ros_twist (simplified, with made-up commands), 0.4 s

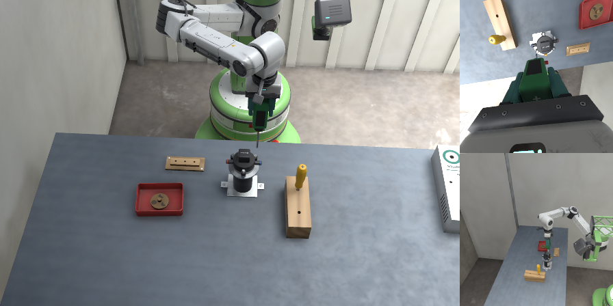R 751 8 1217, 0 0 -100, 1 -100 0, 46. Base. Camera 1807 -58 2344, -62 -1 -78, -4 100 2

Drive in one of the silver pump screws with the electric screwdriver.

twist: {linear: {x: -0.008, y: -0.008, z: -0.049}, angular: {x: 0.00, y: 0.00, z: 0.00}}
gripper: {position: 0.036}
cmd_vel: {linear: {x: 0.000, y: 0.000}, angular: {z: 0.000}}
